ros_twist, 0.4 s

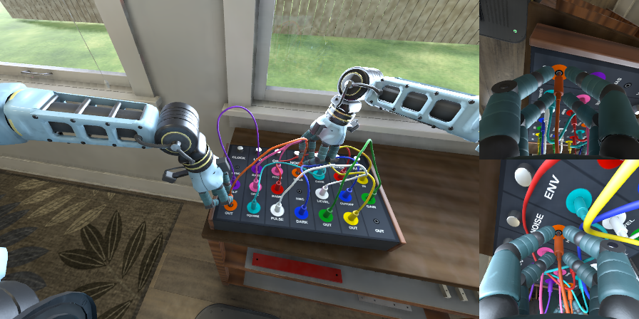R 536 -117 122, -13 22 -97, -86 -50 0, 8, tips 19 -12 131, 19 12 131, -19 12 131, -19 -13 131. L 378 103 117, 7 -25 -97, 96 27 0, 10, tips 19 14 131, 19 -13 131, -19 -13 131, -19 12 131. Base. Camera 131 14 539, 66 12 -75, 18 -98 0

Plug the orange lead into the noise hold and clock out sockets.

right_twist: {linear: {x: 0.000, y: 0.000, z: -0.001}, angular: {x: 0.00, y: 0.00, z: 0.00}}
right_gripper: {position: 0.000}
right_thumb: {thumb_x: 0.000, thumb_y: 0.016, thumb_z: 0.000}
right_index: {index_x: 0.000, index_y: -0.015, index_z: 0.000}
right_middle: {middle_x: 0.000, middle_y: -0.015, middle_z: 0.000}
right_ring: {ring_x: 0.000, ring_y: 0.014, ring_z: 0.000}
left_twist: {linear: {x: 0.000, y: 0.000, z: -0.016}, angular: {x: 0.00, y: 0.00, z: 0.00}}
left_gripper: {position: 0.000}
left_thumb: {thumb_x: 0.000, thumb_y: -0.012, thumb_z: 0.000}
left_index: {index_x: 0.000, index_y: 0.014, index_z: 0.000}
left_middle: {middle_x: 0.000, middle_y: 0.004, middle_z: -0.001}
left_ring: {ring_x: 0.000, ring_y: -0.005, ring_z: -0.001}
cmd_vel: {linear: {x: 0.000, y: 0.000}, angular: {z: 0.000}}
